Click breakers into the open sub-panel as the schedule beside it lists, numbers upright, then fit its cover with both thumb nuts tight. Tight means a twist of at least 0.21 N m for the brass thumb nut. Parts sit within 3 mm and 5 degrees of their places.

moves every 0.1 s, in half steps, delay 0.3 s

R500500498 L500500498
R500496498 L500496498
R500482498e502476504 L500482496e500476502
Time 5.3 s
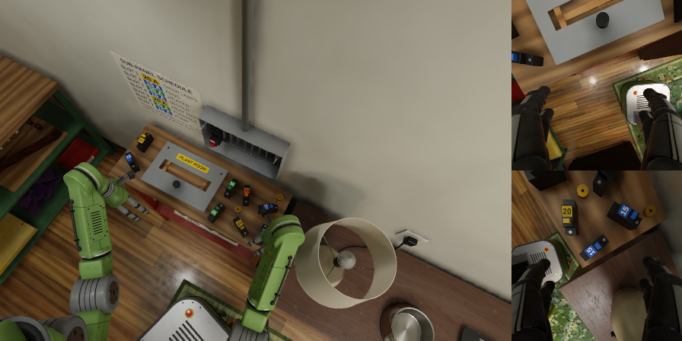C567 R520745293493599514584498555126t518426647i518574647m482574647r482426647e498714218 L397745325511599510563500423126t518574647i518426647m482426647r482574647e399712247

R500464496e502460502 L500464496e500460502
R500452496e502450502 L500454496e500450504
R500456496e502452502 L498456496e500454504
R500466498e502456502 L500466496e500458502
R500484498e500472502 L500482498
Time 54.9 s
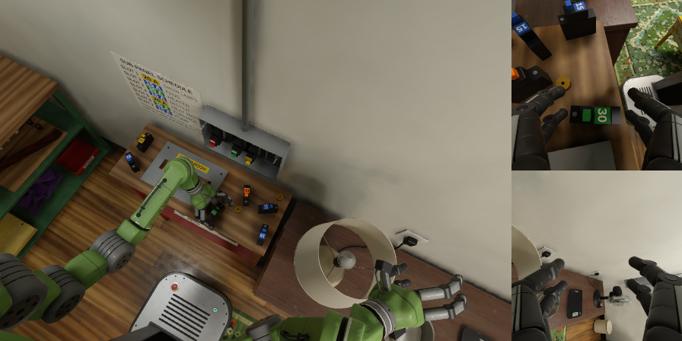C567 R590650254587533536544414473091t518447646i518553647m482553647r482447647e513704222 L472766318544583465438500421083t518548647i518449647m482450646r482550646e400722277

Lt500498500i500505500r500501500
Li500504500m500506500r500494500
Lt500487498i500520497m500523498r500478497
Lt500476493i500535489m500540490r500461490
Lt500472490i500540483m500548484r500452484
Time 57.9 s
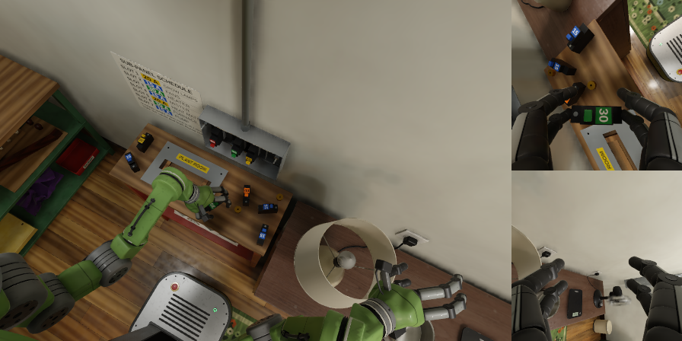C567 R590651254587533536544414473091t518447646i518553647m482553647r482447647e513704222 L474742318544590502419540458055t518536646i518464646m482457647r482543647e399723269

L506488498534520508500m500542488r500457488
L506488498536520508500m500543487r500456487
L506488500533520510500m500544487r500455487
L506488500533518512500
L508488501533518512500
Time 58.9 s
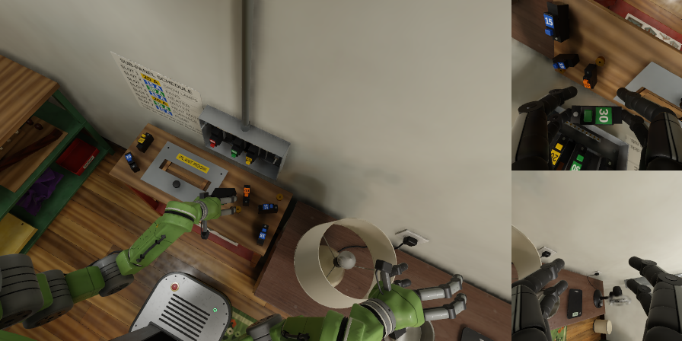C567 R590650254587533536544414473091t518447646i518553647m482553647r482447647e513704222 L478736319536584540407534512055t518536646i518464646m482458647r482543647e401728262

L510488503531516520500
L510488503531516520500
L510490503531514522500
L510490503531514522500
L510490503529512524500
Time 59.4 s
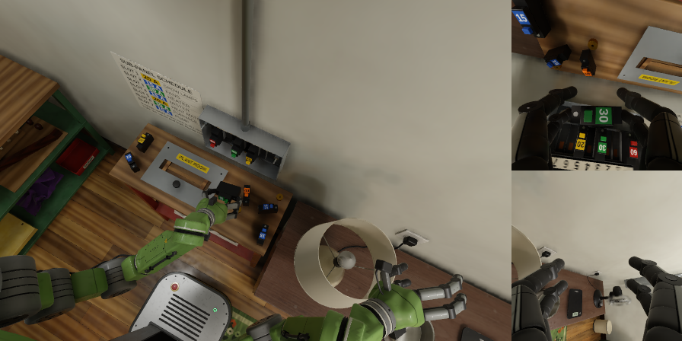C567 R590650254587533536544414473091t518447646i518553647m482553647r482447647e513704222 L481732321530576557407511534055t518536646i518464646m482458647r482543647e403729259

L510490505528512526500
L512490505528512526500
L510490505528510526500
L510490505526510528500
L510492505526508528500
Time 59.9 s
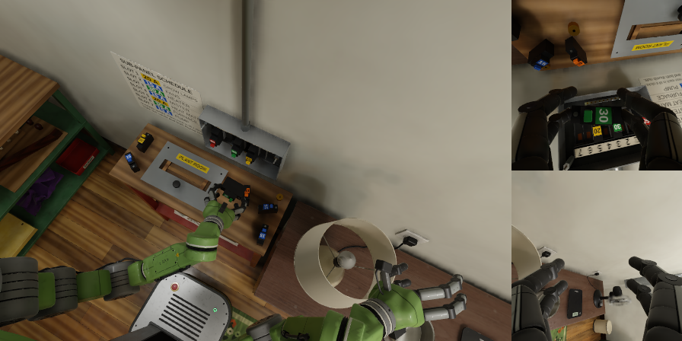C567 R590650254587533536544414473091t518447646i518553647m482553647r482447647e513704222 L484728323522563574414477545055t518536646i518464646m482457647r482543647e407729257

L510492507526508528500
L510492507526508530500
L512492507524506532500
L510492507524504532500
L510494507524504532500
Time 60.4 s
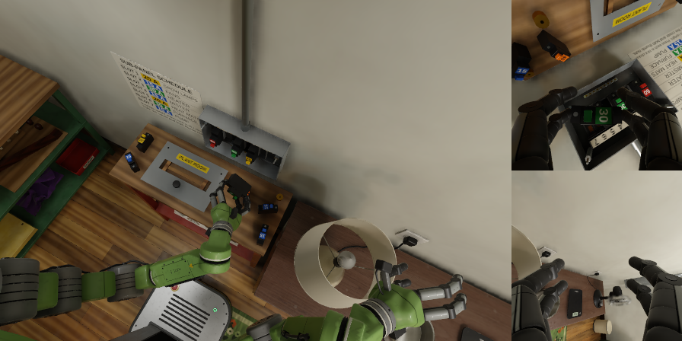C567 R590650254587533536544414473091t518447646i518553647m482553647r482447647e513704222 L488725325514549586427446542055t518536646i518464646m482457647r482543647e410729256

L510496507524502532500
L509494509522502532500
L509494509522500533500
L507496509522500533500
L507498509520498533500
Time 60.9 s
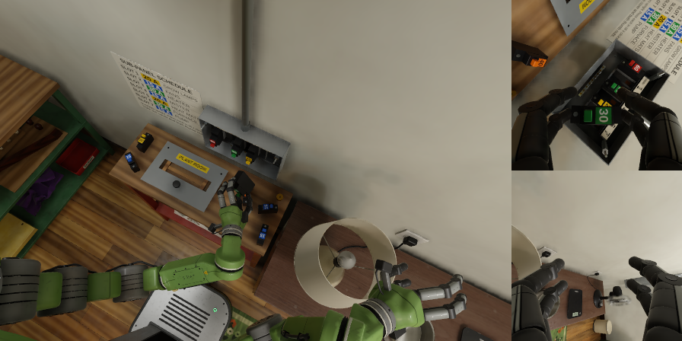C567 R590651254587533536544414473091t518447646i518553647m482553647r482447647e513704222 L491723327504532595449419529055t518536646i518464646m482457647r482543647e415728255

L509498509520496533500
L509498509520496533500
L507498511518496533500
L509498517516494533500
L511498521514494529500
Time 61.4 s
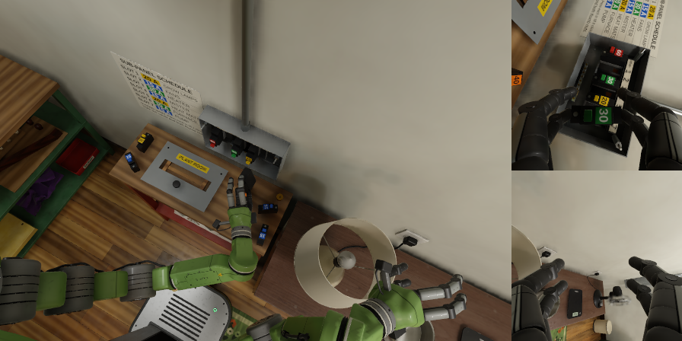C567 R590650254587533536544414473091t518447646i518553647m482553647r482447647e513704222 L494721330495513599477403512055t518536646i518464646m482457647r482543647e421726256

L507500514509496517500
hold
hold
hold
hold
